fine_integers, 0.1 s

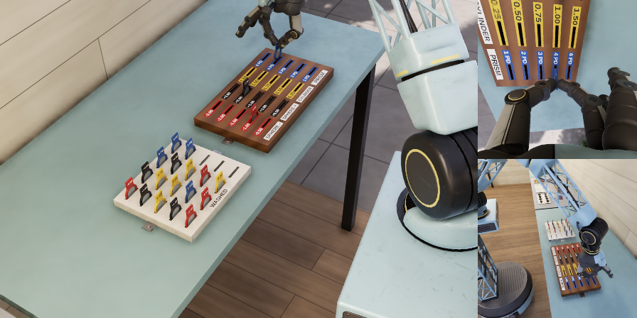R 583 -581 94, 11 -2 -99, 98 -14 11, 0, tips 0 -13 175, 30 100 175, 0 9 178, -30 100 175. Camera 69 738 996, 32 -65 -69, -91 -41 -4
58327,-58148,9399,23053,20042,1036,0,0,-1272,17549,3034,9985,17461,0,860,17785,-3034,9985,17462

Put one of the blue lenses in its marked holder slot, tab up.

58424,-58209,9077,23054,20041,1035,0,0,-424,17195,3034,9957,17477,0,-538,17187,-3034,9957,17477
